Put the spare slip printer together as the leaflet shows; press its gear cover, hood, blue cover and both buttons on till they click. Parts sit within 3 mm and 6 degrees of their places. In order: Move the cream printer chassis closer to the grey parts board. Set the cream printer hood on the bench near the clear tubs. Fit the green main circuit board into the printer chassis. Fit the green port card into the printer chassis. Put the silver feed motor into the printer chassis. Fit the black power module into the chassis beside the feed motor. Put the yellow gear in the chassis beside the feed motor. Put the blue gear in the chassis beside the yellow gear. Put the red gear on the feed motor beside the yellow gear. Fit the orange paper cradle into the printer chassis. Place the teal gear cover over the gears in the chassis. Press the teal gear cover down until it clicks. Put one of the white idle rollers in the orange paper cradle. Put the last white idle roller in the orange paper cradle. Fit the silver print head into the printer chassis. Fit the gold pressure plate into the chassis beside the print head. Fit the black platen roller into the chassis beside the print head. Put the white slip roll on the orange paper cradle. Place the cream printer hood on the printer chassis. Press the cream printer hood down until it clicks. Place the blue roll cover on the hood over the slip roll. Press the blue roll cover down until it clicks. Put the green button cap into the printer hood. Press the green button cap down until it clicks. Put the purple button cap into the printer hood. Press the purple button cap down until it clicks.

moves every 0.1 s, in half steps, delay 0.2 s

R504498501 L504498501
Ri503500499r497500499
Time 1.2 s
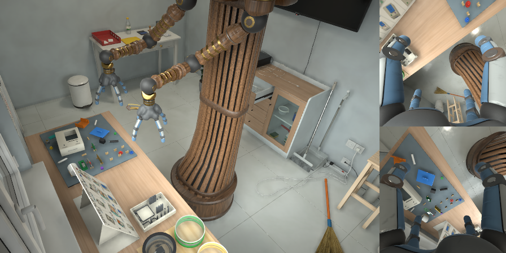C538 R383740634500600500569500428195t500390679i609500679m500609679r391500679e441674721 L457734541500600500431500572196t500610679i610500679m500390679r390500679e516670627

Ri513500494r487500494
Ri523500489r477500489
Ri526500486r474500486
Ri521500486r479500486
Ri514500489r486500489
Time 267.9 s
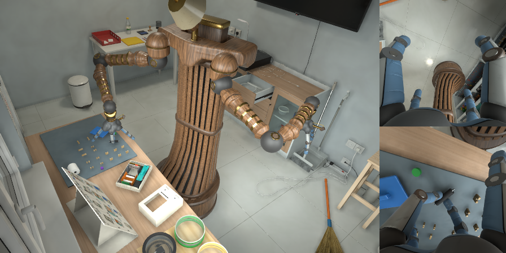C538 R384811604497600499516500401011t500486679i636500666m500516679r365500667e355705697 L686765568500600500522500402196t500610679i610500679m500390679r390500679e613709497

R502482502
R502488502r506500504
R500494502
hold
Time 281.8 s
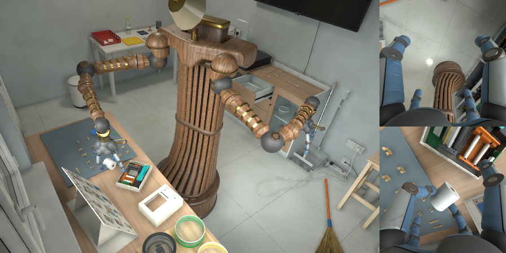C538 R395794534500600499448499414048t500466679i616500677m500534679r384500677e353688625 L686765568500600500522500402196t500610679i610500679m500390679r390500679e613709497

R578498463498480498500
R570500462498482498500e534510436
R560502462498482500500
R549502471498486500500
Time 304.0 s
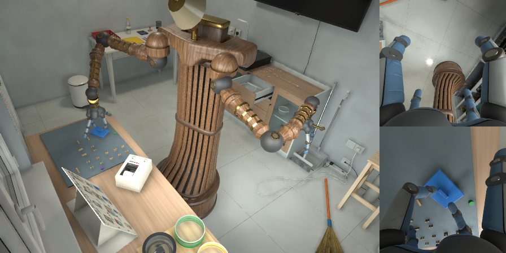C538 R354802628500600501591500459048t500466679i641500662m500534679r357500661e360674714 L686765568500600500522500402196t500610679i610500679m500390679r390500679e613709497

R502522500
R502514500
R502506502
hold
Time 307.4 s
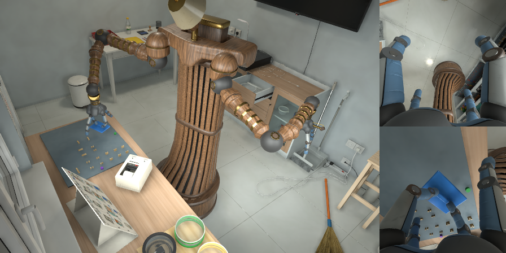C538 R359791621500600500587500450035t500473679i623500675m500528679r383500677e360669712 L686765568500600500522500402196t500610679i610500679m500390679r390500679e613709497

R551480429498528500500e473512433
R551484427498528498500e474516431
R553488429500528498500e475522426
R553492427500528500500e476522418
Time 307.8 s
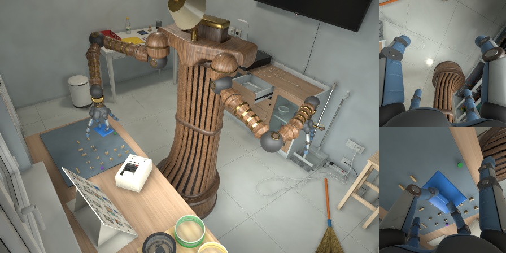C538 R369785605499600500574500433035t500473679i623500675m500528679r383500677e354669700 L686765568500600500522500402196t500610679i610500679m500390679r390500679e613709497

R553494427498528500500e480522414
R551496427498528500500e484526413
R551498427498530498500e489528411
R551498429498530498500e493524412
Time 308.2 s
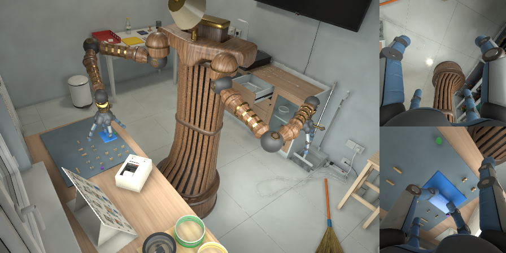C538 R383783586499600500555500416035t500473679i623500675m500528679r383500677e348675676 L686765568500600500522500402196t500610679i610500679m500390679r390500679e613709497

R551498427498528500500
R553500429498528500500
R553498429498528500500
R551498427498528500500e512520403
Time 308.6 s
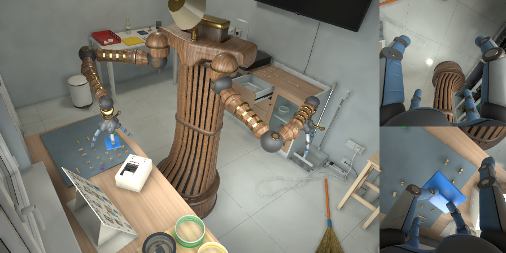C538 R393783571500600500537500407035t500473679i623500675m500528679r383500677e347679661 L686765568500600500522500402196t500610679i610500679m500390679r390500679e613709497

R551500427500530500500e514516407
R553498429498530500500e519518410
R551498429498528500500e523522414
R551498429498528500500e527522415
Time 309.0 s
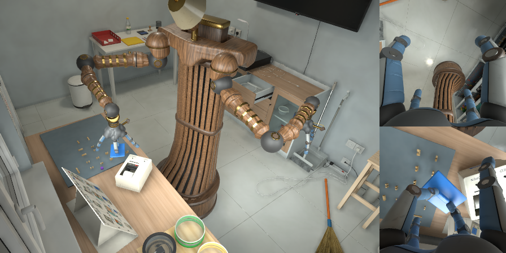C538 R405783554500600500514500401035t500473679i623500675m500528679r383500677e349684640 L686765568500600500522500402196t500610679i610500679m500390679r390500679e613709497

R551498429498528500500e531516416
R551498429498528500500e534516418
R548500432498526500500e535514424
R545502440498524500500
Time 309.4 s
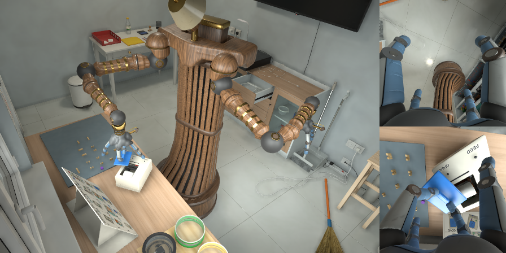C538 R416783537500600500492500400035t500473679i623500675m500528679r383500677e354688621 L686765568500600500522500402196t500610679i610500679m500390679r390500679e613709497

R535504453498520500500
R525506465498514500500
R513510482498508500500
R505514495
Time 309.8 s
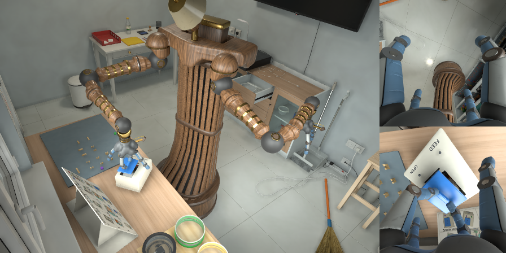C538 R425784524500600500474500403035t500473679i623500675m500528679r383500677e362691606 L686765568500600500522500402196t500610679i610500679m500390679r390500679e613709497

R502510502
hold
hold
hold
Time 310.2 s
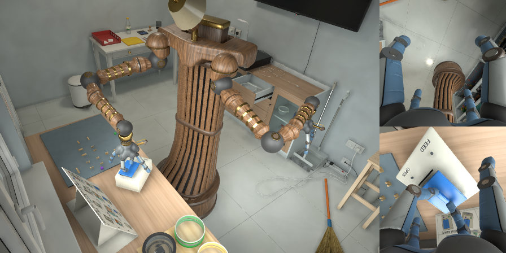C538 R426787522500600499472499404035t500473679i623500675m500528679r383500677e364694603 L686765568500600500522500402196t500610679i610500679m500390679r390500679e613709497

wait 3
R499498504
hold
hold
R500500502500502500500
R500502502
R499502504
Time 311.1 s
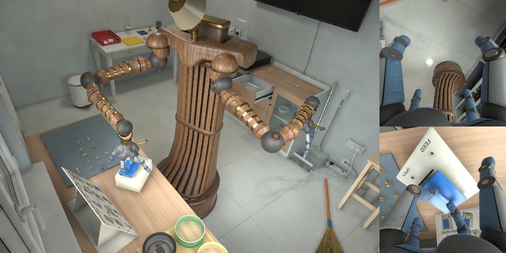C538 R426787522500600499472499404035t500473679i623500675m500528679r383500677e364694603 L686765568500600500522500402196t500610679i610500679m500390679r390500679e613709497

R499502504
R500502502
R500504502
R500504502
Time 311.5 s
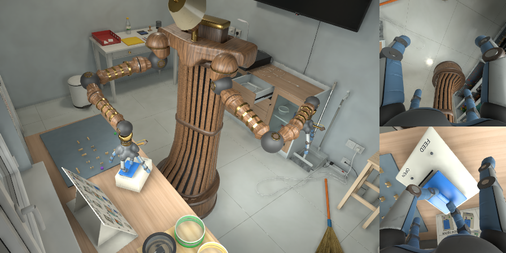C538 R426788522500600499471499404035t500473679i623500675m500528679r383500677e364694603 L686765568500600500522500402196t500610679i610500679m500390679r390500679e613709497

R500504502e505494491
Re503494494
hold
hold
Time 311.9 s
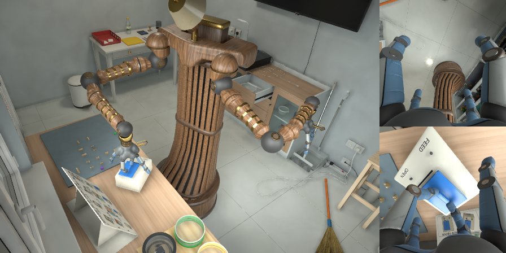C538 R426789522500600499471499404035t500473679i623500675m500527679r383500677e364694603 L686765568500600500522500402196t500610679i610500679m500390679r390500679e613709497

R500502502
R500506502
R500510502
R498514502
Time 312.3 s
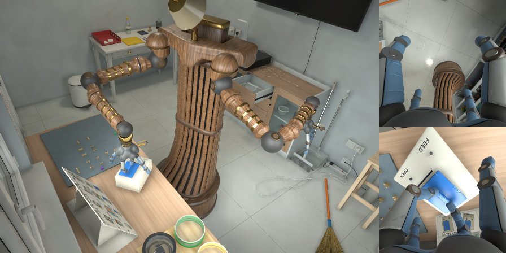C538 R426789522500600499471499404035t500473679i623500675m500527679r383500677e364694603 L686765568500600500522500402196t500610679i610500679m500390679r390500679e613709497

R497518504
R498520502
R498522502
R500524502
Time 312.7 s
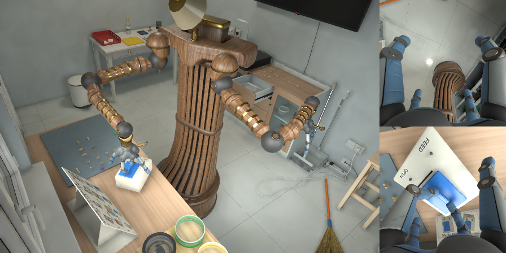C538 R426790522500600500471500404035t500473678i623500675m500528678r383500677e364695603 L686765568499600500522500402196t500610679i610500679m500390679r390500679e613709497

hold
R500526502
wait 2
R500496502
R499494504t500506498i505500497m500492497r501500500
Rt500502499i502500499m500497499
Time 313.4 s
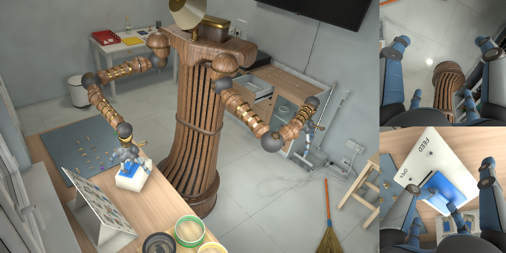C538 R426790522500600500471500404035t500473678i623500675m500527678r383500677e364695602 L686765568499600500522500402196t500610679i610500679m500390679r390500679e613709497

Rt500500499i501500500m500501499r499500500
Rt500499499m500502499r499500500
Rt500499499m500501499
Ri498500501
